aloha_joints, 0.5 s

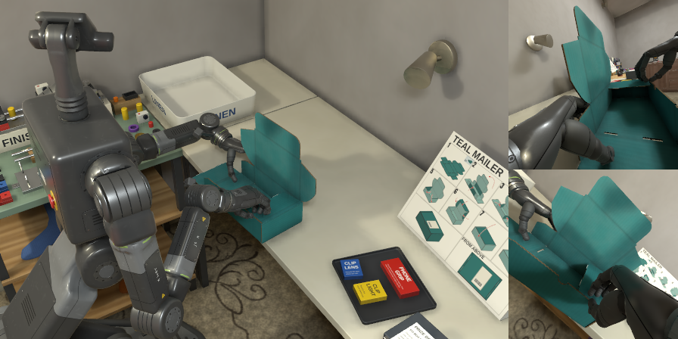R joints 1 12 -33 130 -17 -72 25, 396 -81 830, 32 0 -95, 93 16 32, 7, tips 13 42 119, 20 60 123, 4 67 123, -13 74 122, -28 75 109. L joints 29 17 -6 63 90 -77 -57, 506 139 780, -11 -66 -74, -60 64 -48, 73, tips 27 -6 123, 20 -94 125, 4 -94 125, -12 -95 122, -28 -95 107. Torso joints 285. Base. Camera -191 -1135 1894, 39 69 -60, 86 -51 -2
[0.503, 0.302, -0.098, 1.097, 1.576, -1.337, -0.998, 0.76, 0.027, -0.006, 0.123, 0.020, -0.094, 0.125, 0.004, -0.094, 0.125, -0.012, -0.095, 0.122, -0.028, -0.095, 0.107, 0.017, 0.204, -0.568, 2.261, -0.290, -1.263, 0.433, 0.07, 0.013, 0.042, 0.119, 0.020, 0.060, 0.123, 0.004, 0.067, 0.123, -0.013, 0.074, 0.122, -0.028, 0.075, 0.109, 0.285, 0.000, 0.000, 0.000]

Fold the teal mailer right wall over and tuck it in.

[0.486, 0.288, -0.096, 1.066, 1.580, -1.334, -1.061, 0.94, 0.013, 0.012, 0.120, 0.022, -0.092, 0.125, 0.004, -0.094, 0.125, -0.012, -0.095, 0.122, -0.028, -0.095, 0.106, 0.288, 0.227, -0.732, 2.085, -0.120, -1.589, 0.368, 0.40, 0.015, 0.020, 0.124, 0.021, 0.074, 0.125, 0.004, 0.074, 0.126, -0.013, 0.075, 0.121, -0.028, 0.077, 0.109, 0.285, 0.000, 0.000, 0.001]
